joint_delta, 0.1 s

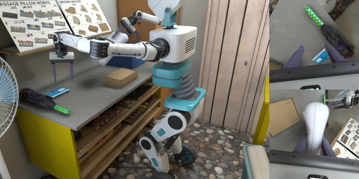R joints 101 45 -79 101 109 -57 83, 523 -33 335, 31 71 -64, 29 57 77, 45. L joints 114 65 -110 75 99 -83 -28, 538 479 180, 19 -2 -98, 59 80 9, 81. Torso joints 284. Base. Camera -456 1198 624, 50 -76 -42, -84 -55 -2

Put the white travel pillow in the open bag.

R570555471554483475611495 L514513485546477526474500 T499 B500500500
